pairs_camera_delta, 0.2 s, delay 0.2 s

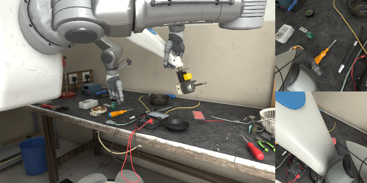R 127 -117 903, -36 93 -3, 50 22 84, 3, tips 18 43 130, 25 66 133, 6 59 131, -10 65 129. L -87 49 1054, 31 94 -16, 33 -27 -91, 32, tips 13 -18 134, 17 -86 136, 7 -47 80, -11 -43 71. Camera 389, -1 -98 -22

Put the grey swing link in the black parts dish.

R: position x=+1 y=-3 z=+0 rotation rx=-0.2 ry=+0.2 rz=-0.9 grip=-3 thumb thumb_x=-9 thumb_y=+23 thumb_z=-10 index index_x=-1 index_y=-10 index_z=-2 middle middle_x=+0 middle_y=-3 middle_z=-1 ring ring_x=-1 ring_y=-8 ring_z=-3 | L: position x=+44 y=-1 z=-58 rotation rx=-8.8 ry=+11.8 rz=-7.7 grip=-19 thumb thumb_x=+2 thumb_y=-12 thumb_z=+0 index index_x=+0 index_y=+14 index_z=+0 middle middle_x=+0 middle_y=+0 middle_z=+0 ring ring_x=+0 ring_y=+0 ring_z=+0
